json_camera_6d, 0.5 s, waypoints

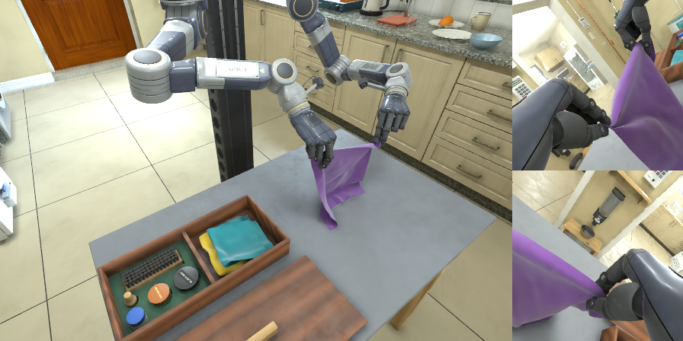R 167 -20 731, 14 84 53, 59 36 -72, 0, tips 15 40 126, 24 48 125, 9 51 127, -10 43 56, -22 42 51. L 357 -89 822, -20 97 13, 33 -6 94, 0, tips 16 -44 125, 25 -53 126, 5 -45 124, -10 -43 56, -22 -42 51. Base. Camera 654, -3 -76 -65
{"right": {"position": [0.167, -0.020, 0.731], "rotation": [0.797, -0.409, 0.443, 0.588, 0.360, -0.725], "gripper": 0.000, "thumb": [0.015, 0.040, 0.126], "index": [0.024, 0.048, 0.125], "middle": [0.009, 0.051, 0.127], "ring": [-0.010, 0.043, 0.056], "little": [-0.022, 0.042, 0.051]}, "left": {"position": [0.357, -0.089, 0.822], "rotation": [-0.922, -0.232, 0.310, 0.331, -0.057, 0.942], "gripper": 0.000, "thumb": [0.016, -0.044, 0.125], "index": [0.025, -0.053, 0.126], "middle": [0.005, -0.045, 0.124], "ring": [-0.010, -0.043, 0.056], "little": [-0.022, -0.042, 0.051]}, "base": [0.000, 0.000, 0.000]}

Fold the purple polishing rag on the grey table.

{"right": {"position": [0.138, -0.014, 0.800], "rotation": [0.797, -0.409, 0.444, 0.589, 0.361, -0.723], "gripper": 0.000, "thumb": [0.016, 0.059, 0.118], "index": [0.021, 0.040, 0.121], "middle": [0.006, 0.040, 0.121], "ring": [-0.010, 0.044, 0.055], "little": [-0.021, 0.041, 0.052]}, "left": {"position": [0.330, -0.083, 0.885], "rotation": [-0.921, -0.234, 0.311, 0.333, -0.060, 0.941], "gripper": 0.000, "thumb": [0.016, -0.059, 0.119], "index": [0.022, -0.044, 0.123], "middle": [0.005, -0.041, 0.122], "ring": [-0.010, -0.043, 0.056], "little": [-0.021, -0.041, 0.051]}, "base": [0.000, 0.000, 0.000]}
